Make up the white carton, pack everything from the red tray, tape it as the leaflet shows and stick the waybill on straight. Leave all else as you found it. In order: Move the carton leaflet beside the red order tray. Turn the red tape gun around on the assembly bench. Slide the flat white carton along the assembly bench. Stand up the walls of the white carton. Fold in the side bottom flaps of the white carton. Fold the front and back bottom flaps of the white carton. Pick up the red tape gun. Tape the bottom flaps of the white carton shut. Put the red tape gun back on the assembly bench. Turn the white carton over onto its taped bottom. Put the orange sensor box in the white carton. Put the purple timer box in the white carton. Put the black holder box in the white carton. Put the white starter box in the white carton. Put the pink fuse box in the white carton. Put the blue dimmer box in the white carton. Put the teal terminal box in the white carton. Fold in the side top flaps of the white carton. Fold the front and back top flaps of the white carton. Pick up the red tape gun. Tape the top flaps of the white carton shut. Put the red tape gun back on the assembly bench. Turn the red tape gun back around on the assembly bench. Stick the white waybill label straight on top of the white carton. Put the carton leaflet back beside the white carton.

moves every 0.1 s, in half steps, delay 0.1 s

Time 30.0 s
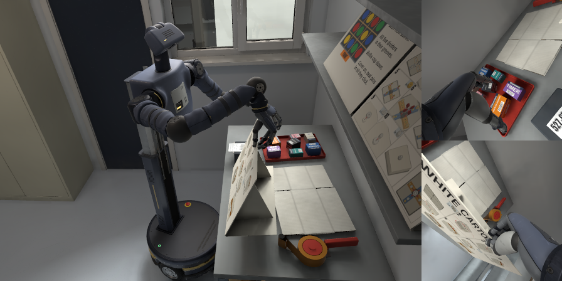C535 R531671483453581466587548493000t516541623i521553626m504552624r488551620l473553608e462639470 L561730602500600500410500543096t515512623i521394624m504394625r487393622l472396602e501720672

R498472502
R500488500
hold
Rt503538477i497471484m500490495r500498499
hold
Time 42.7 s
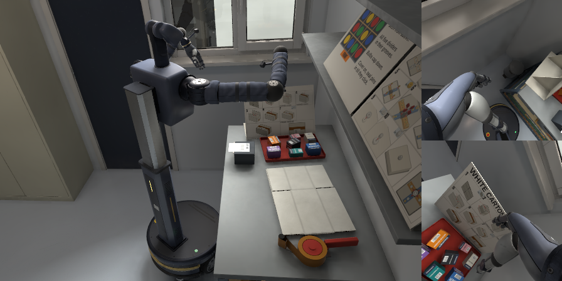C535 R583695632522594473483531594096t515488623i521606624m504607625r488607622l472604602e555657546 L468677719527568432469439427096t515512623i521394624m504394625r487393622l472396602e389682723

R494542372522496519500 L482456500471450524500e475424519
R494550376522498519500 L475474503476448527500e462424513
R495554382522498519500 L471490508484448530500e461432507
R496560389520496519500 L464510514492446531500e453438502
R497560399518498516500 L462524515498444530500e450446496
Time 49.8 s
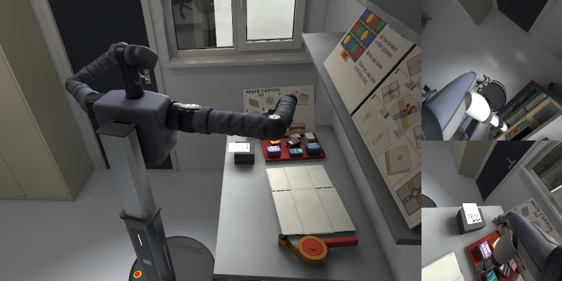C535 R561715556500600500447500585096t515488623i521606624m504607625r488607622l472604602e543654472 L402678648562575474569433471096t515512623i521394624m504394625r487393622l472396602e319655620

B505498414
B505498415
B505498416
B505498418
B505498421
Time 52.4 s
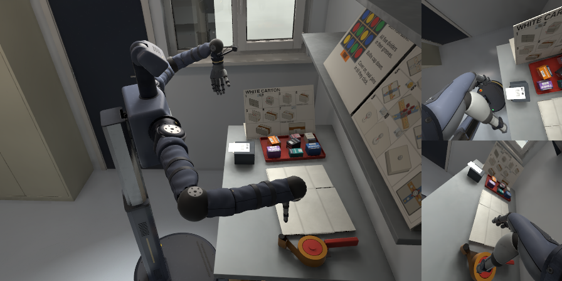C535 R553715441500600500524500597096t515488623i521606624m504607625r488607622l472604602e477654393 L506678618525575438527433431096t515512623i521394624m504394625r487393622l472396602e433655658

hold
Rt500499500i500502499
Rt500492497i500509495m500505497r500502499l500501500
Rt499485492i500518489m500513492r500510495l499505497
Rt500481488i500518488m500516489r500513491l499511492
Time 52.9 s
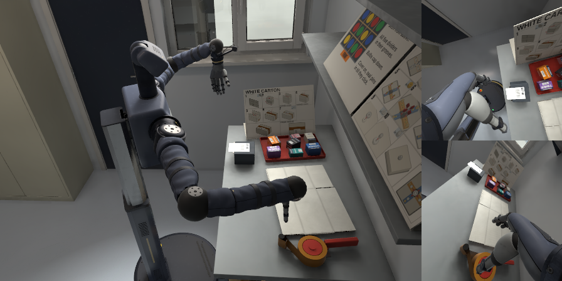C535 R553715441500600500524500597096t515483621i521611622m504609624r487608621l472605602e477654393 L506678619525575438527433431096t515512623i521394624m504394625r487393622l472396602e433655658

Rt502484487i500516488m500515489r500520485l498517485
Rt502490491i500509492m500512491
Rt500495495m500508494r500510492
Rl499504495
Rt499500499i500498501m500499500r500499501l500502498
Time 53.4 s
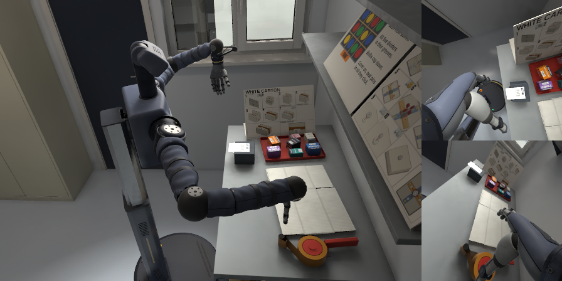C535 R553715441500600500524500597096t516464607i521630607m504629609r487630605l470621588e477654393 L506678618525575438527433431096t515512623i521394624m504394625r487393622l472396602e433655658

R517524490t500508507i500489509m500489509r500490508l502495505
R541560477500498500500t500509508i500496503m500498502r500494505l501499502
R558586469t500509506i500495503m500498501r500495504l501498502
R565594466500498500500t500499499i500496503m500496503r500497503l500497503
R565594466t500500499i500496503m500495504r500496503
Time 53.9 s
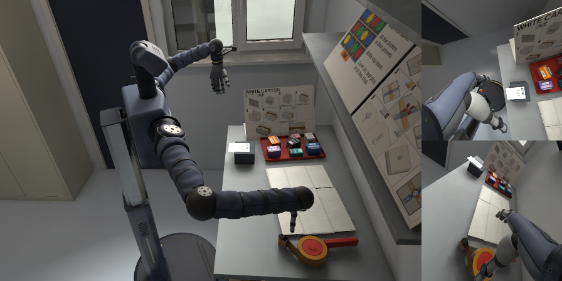C535 R562728436500600500523500597096t515472614i521623612m504625612r487623611l472618591e488660397 L506678618525575438527433431096t515512623i521394624m504394625r487393622l472396602e433655658

R563592468498498500500t500500501i500497503m500495504
R552590472t500502502i500498502m500497502r500498501
R539588479498498498500
R524578487t500502501
R511564495t500505502i500496502m500498501
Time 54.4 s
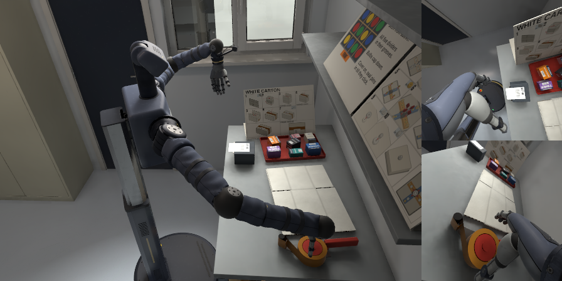C535 R576752429500600500521500598096t515473615i521619617m504619618r488619614l471616594e504674410 L506678619525575438527433431096t515512623i521394624m504394625r487393622l472396602e433655658

R502552498t500517507i500489504m500494502
R498546500t500501501i500500499m500501500e516522520
R498532500500500500500i500504498m500502499
R502514500
R500504500
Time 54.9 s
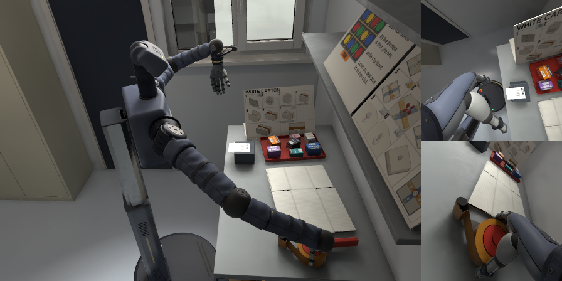C535 R576764428500600500521500598096t515478617i521617617m504618618r488619614l471616594e507679415 L506678618525575438527433431096t515512623i521394624m504394625r487393622l472396602e433656658

Rt500499499
hold
hold
Rt500502501i500495503m500495503r500495503l500495504
Rt500505503
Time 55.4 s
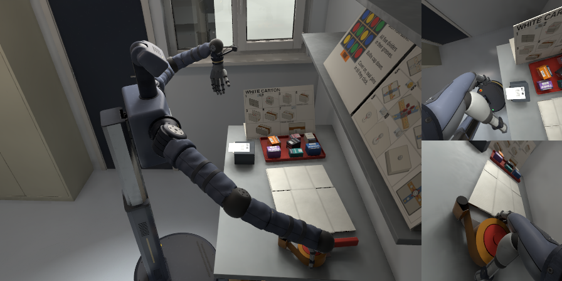C535 R576764428500600500521500598096t515476616i521617617m504618618r488618615l471615595e507679415 L506678618525575438527433431096t515512623i521394624m504394625r487393622l472396602e433656658

Ri500495503m500496503r500495503l500495504
Ri500496503m500496503r500496503l500495503
Rt500498499i500496503m500496503r500496503l500495503
Rt500496498i500495503m500495503r500496503l500495503
Ri500499501m500495503r500495503l500496503
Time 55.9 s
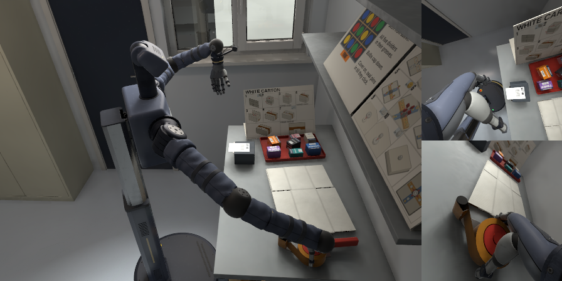C535 R576764428500600500521500598096t515478618i521611622m504610623r488611620l472606601e507679415 L506678619525575438527433431096t515512623i521394624m504394625r487393622l472396602e433656658

Ri500499500m500495502r500494502
Rm500494501r500494501
Rm500494500r500495500
Rm500495500r500495500l500499501
Rt500509503i500494502m500498500r500499500l500498501
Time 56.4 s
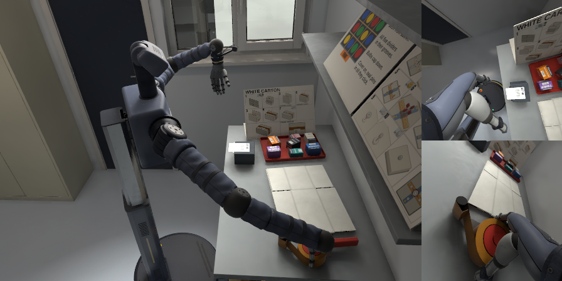C535 R576764428500600500521500598096t515476617i521610622m504603625r488602622l472603603e507679415 L506678618525575438527433431096t515512623i521394624m504394625r487393622l472396602e433656658

Rt500525507i500486504m500494501
Rt501539507i500478505m500489501
Rt501536505i499479504m500486501
Rt501533503i499475505m500481500r500497500l500501500
R499498504t500533503
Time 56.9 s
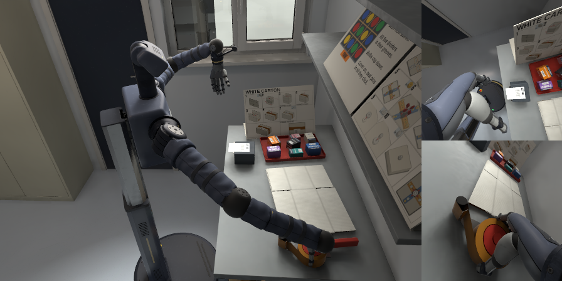C535 R576764428500600500521500598096t516489621i521605623m504604625r488602622l472598605e507679415 L506678618525575438527433431096t515512623i521394624m504394625r487393622l472396602e433656658

R499482504m500480500r500494501
R502464500500504500500r500494501
R506444501500516498500
R506438503500528498500
R509456505502540498500t497533502i499473505m501481500
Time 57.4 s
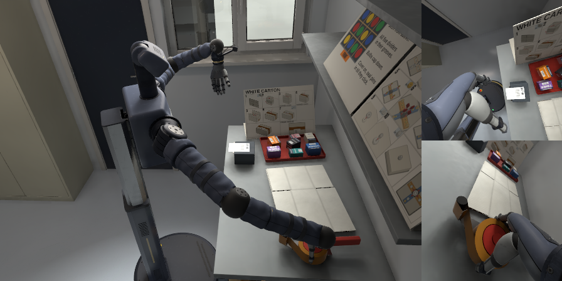C535 R577756429500600499528501596096t517488622i521606623m503604625r487601622l472599605e502673409 L506678618525575438528433431096t515512623i521394624m504394625r487393622l472396602e433656658

R513482506502550498500
R515496506500554500500
R517498506500554500500t495532502i498473506r501494501
R517496506500554498500i498474506
R515496506500554498500e493476491
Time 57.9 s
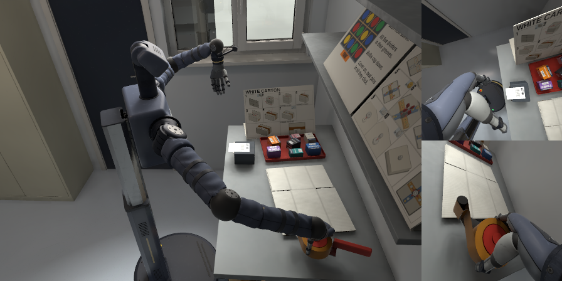C535 R581753430499600500568501573096t517489622i521610622m503605625r487602622l472599605e497668404 L506678618525575438527433431096t515512623i521394624m504394625r487393622l472396602e433656658

R513496506500552498500t494531502i499467507m502479501r501494501e497478494
R513496506500550500500t494531501i499468507e502480498
R513496506500548500500e504486501
R515494506500546498500t494531501i498469507
R511498506500544500500
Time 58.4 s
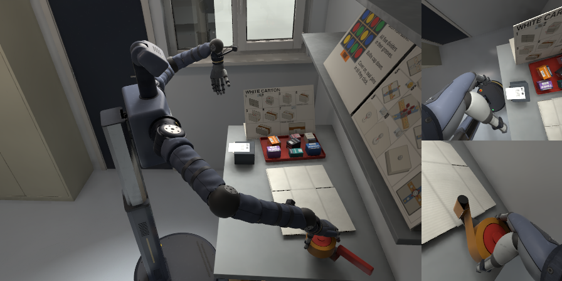C535 R585753431499600500594501535096t516489623i522613621m504607625r488604621l472599605e497664403 L506678618525575438527433431096t515512623i521394624m504394625r487393622l472396602e433655658

R513496506500546500500
R516494504500550498500
R518496504500552498500t494529501i498467508m501476500r501492502
R518496504498554498500
R518496502498556500500
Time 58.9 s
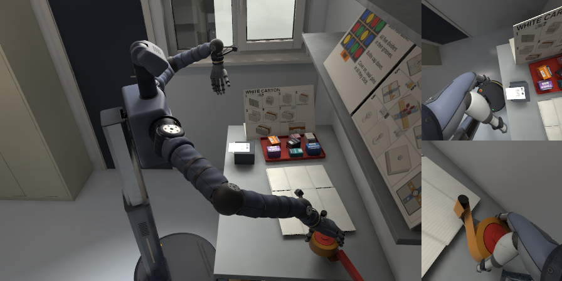C535 R589753432500600501600501491096t515489623i522614621m504608625r488605621l472599605e501665406 L506678618525575438527433431096t515512623i521394624m504394625r487393622l472396602e433655658

R518494502500554500500t495528501i498465508r501492502
R516496502500554500500
R516496504498554500500
R515496506498554500500
R516498504498554500500
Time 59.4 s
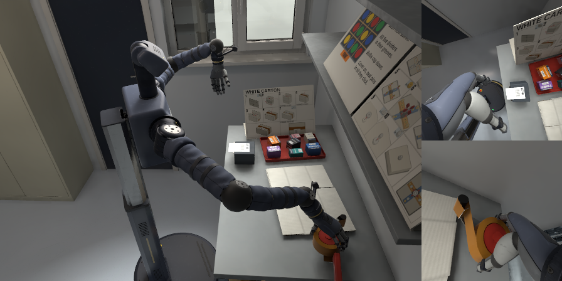C535 R594753433500600501580500440096t515489623i522614621m504608625r488605622l472599605e509669414 L506678618525575438527433431096t515512623i521394624m504394625r487393622l472396602e433655658

R516498502500554500500t496528501i498464508
R514496502500552500500
R514496504498552500500
R512496504498544500500
R506496503500524500500
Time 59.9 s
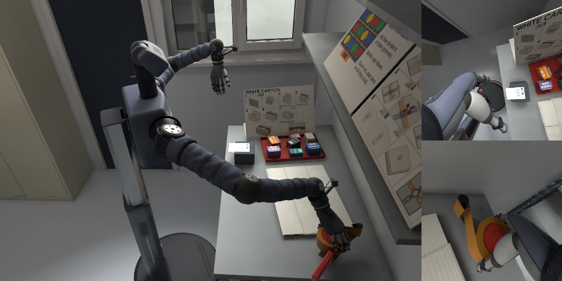C535 R598753434500600501544501410096t515489623i522613621m504608625r488605622l472599605e518673426 L506678618525575438527433431096t515512623i521394624m504394625r487393622l472396602e433655658

Rt497528501i498463507
R498496500498500502500
hold
hold
hold
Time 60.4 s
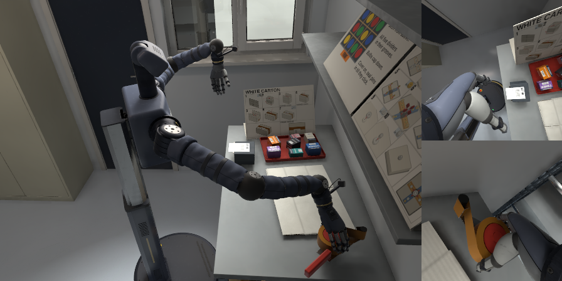C535 R598753434500600500541500409096t516489623i521611621m504608625r488605622l472599605e519674428 L506678618525575438527433431096t515512623i521394624m504394625r487393622l472396602e433655658

R500528502
R498558504
R498556504t496529501i498464507m502476500
R500532502
R500512502
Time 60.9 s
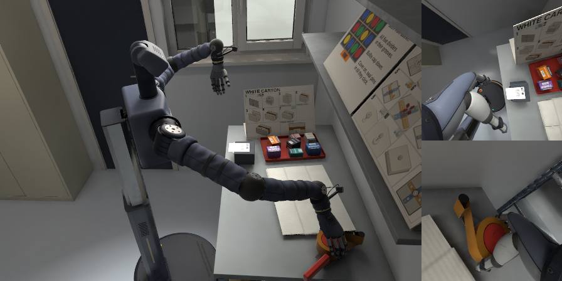C535 R599763434499600500541500409096t516489623i521612621m505608625r488605622l472599605e519679432 L506678618525575438527433431096t515512623i521394624m504394625r487393622l472396602e433655658

hold
hold
hold
R498502500t496522502i498474507m501482501r501495501
Rt499507502i499491504m500494501r500498501
Rt500499500i500501500m500501500r500501500l500501500
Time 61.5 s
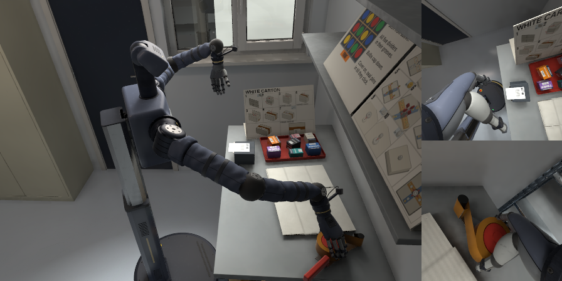C535 R598763434499600500541500409096t516487622i522616620m504609625r488606621l472599605e520680432 L506678619525575438527433431096t515512623i521394624m504394625r487393622l472396602e433655658

Rt500499500i500500499m500502499r500502500l500502499
R500502500t500499500i500500499m500503498r500503499l500503499
Rt500499500i499501498m500504497r500504498l500504498
Rt500492495i499509492m500510492r500511493l500513491
Rt499489492i499508493m500508494r500509494
Rt496492493i499503497m500503497
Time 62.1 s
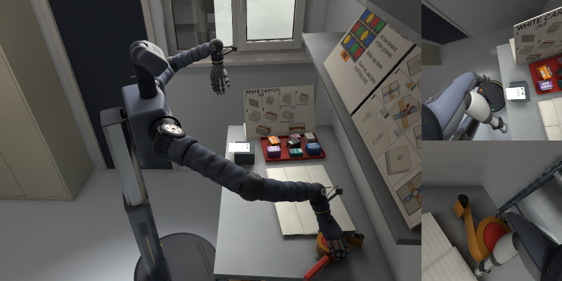C535 R598764434499600500541500409096t517480620i522621615m504617619r488614617l472608600e520680432 L506678619525575438527433431096t515512623i521394624m504394625r487393622l472396602e433655658

Rt499498498i500497503l499504497
Rt501502501i500494505
Ri500495504
R500494500t500501501l500501499
R500468500e500478486
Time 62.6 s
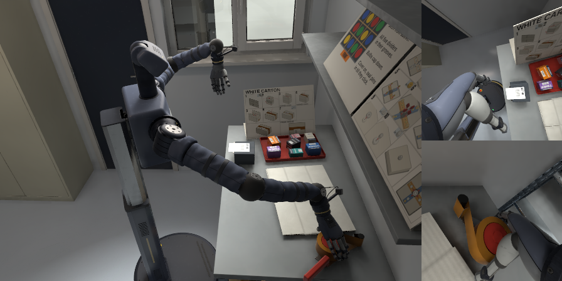C535 R598764434500600500541500409096t516476616i521618617m504618618r488618615l472614595e519680432 L506678619525575438527433431096t515512623i521394624m504394625r487393622l472396602e433655658

R500438500e497462475
R500424498
R498428500
R498454500
hold
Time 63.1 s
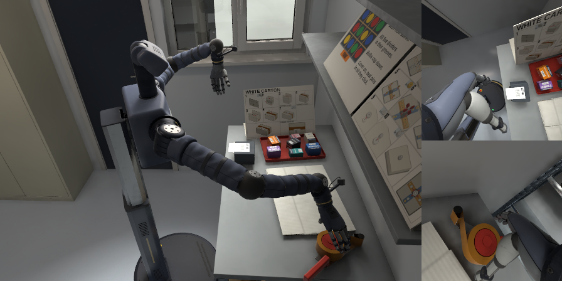C535 R598747434500600500541500409096t515476617i521617617m504618618r488618615l472613596e518671426 L506678618525575438527433431096t515512623i521394624m504394625r487393622l472396602e433655658

hold
hold
R495498552510502503500 L532532490e521500497
R491494604517502506500 L561566480e542508489
R491492630521502509500 L578582476e557518483
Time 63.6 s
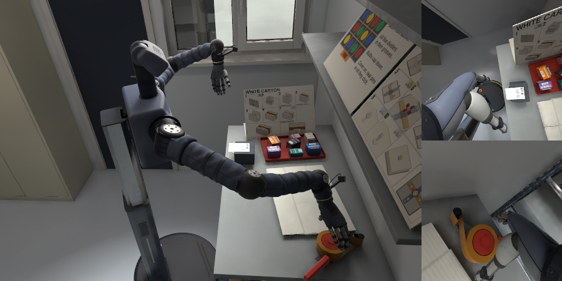C535 R597747441498600505540505409096t515476617i521617617m504618618r488618615l472613596e520672429 L510682617525575438527433431096t515512623i521394624m504394625r487393622l472396602e437656657

R494494628521502511500 L581582478
R492494626523502511500 L580580476
R488494623523502509500e524504551 L576580474
R486494623523502509500e521502553 L574580473
R488492623521502509500e521506559 L576580474500500498500
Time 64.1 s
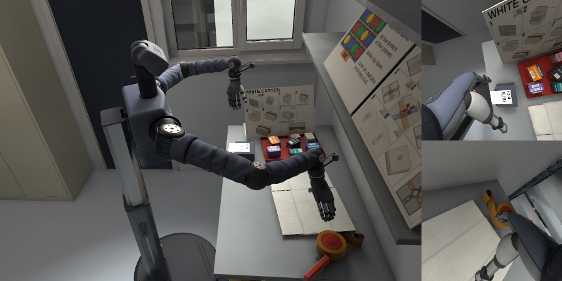C535 R594745479490596526537528411096t515476617i521617617m504617618r488618615l472613596e526673442 L533705609524574438527433431096t515512623i521394624m504394625r487393622l472396602e454664650

R490494626521502509500e518510565 L578582476
R490494626523502509500e516512567 L578582476
R490496626523500509500e513510570 L576580475
R488496623523500509500e511510574 L576580474
R488494623521502509500e508506582 L578580474
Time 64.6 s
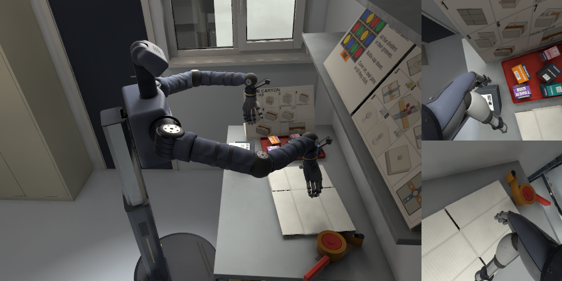C535 R591743514482587545533549419096t515476617i521617617m504617618r488618615l472613596e530675461 L553727603524574437527433431096t515512623i521394624m504394625r487393622l472396602e471672636

R489496616519502509500 L572576475
R495496574513502506500 L544548486
R497498526
L500500500
hold
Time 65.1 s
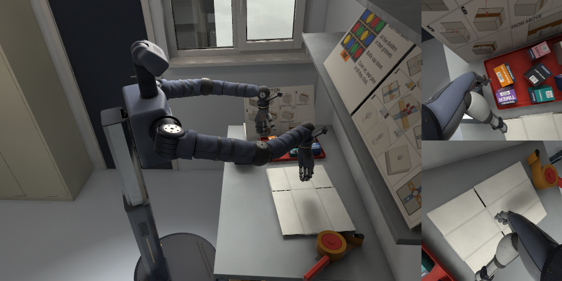C535 R590742530479582554529557423096t515476617i521617617m504617618r488618615l472613596e531676473 L563737600524574438527433431096t515512623i521394624m504394625r487393622l472396602e479676625

hold
hold
R502502500 L504502502
R502502500
hold
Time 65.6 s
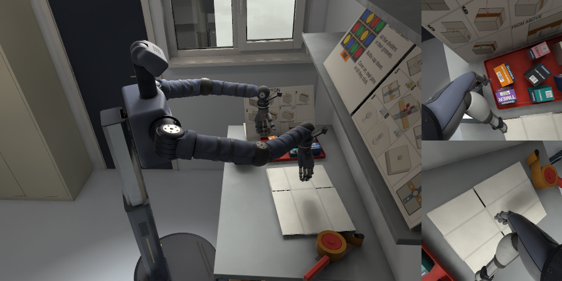C535 R590743530479582554529557423096t515476617i521617617m504617618r488618615l472613596e531676473 L563738600525574438527433431096t515512623i521394624m504394625r487393622l472396602e479676625

L500498498500502500500
hold
L500500500
B500500496
B500500484
